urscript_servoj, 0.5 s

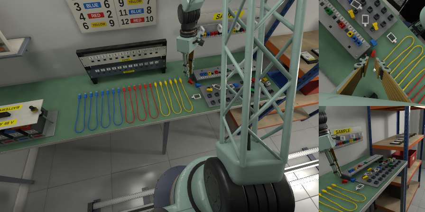R joints 8 41 112 -13 37 144, 680 -138 927, -17 -11 -98, -63 78 2, 26. Torso joints 163. Base. Camera 48 195 1579, 53 -12 -84, -22 -98 0
servoj([0.1386, 0.7106, 1.9517, -0.2294, 0.6460, 2.5146])
rq_move(217)
set_torso([0.163])
set_base([0.000, 0.000, 0.0000])

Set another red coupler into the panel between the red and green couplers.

servoj([0.1313, 0.7473, 1.9209, -0.2374, 0.6820, 2.6881])
set_base([0.000, 0.000, -0.0001])
